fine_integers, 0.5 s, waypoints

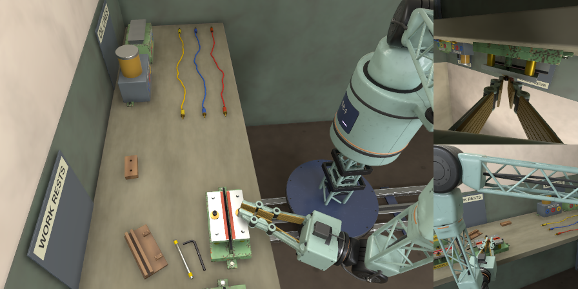R 591 402 94, 89 -45 10, 45 89 2, 13. Base. Camera 718 784 849, -7 -64 -77, -100 10 0
59135,40219,9448,3633,14309,-3642,1316,0,0,0

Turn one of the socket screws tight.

58848,40435,10424,3976,14524,-3942,2193,12,6,0
